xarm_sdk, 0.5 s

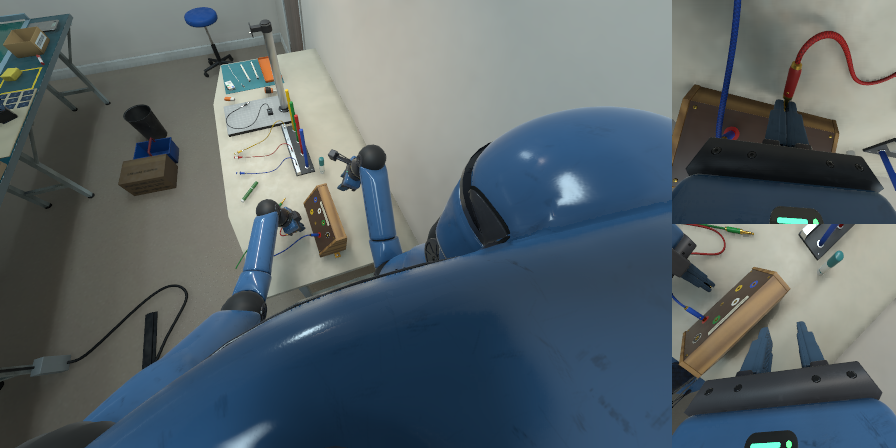R 504 -295 1026, 44 10 -89, 69 -68 26, 36. L 504 -97 847, -1 -37 -93, 100 -4 1, 5. Camera 86 -31 1685, 39 -22 -90, -49 -87 0
right.set_servo_cartesian([504.1, -294.8, 1026.2, 163.8, -21.6, 51.3])
right.set_gripper_position(328)
left.set_servo_cartesian([504.5, -96.8, 846.7, 179.5, 21.7, 87.3])
left.set_gripper_position(42)

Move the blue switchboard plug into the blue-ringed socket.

right.set_servo_cartesian([460.4, -198.3, 977.3, 167.2, -21.2, 65.8])
left.set_servo_cartesian([500.6, -72.1, 862.9, 167.0, 16.9, 74.2])
left.set_gripper_position(4)
